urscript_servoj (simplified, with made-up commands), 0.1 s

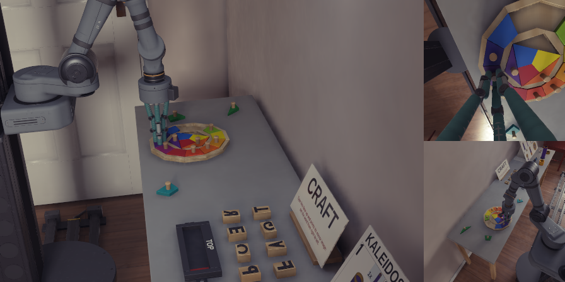R joints 29 -26 19 147 -3 16 56, 414 -84 31, 0 0 -100, 89 45 0, 14. Torso joints 668. Base. Camera 357 -1818 872, 11 89 -44, 99 -15 -4
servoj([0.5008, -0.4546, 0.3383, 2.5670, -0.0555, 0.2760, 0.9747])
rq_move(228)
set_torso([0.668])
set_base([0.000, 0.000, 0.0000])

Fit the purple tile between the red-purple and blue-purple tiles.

servoj([0.5005, -0.4541, 0.3423, 2.5679, -0.0547, 0.2704, 0.9767])
rq_move(205)
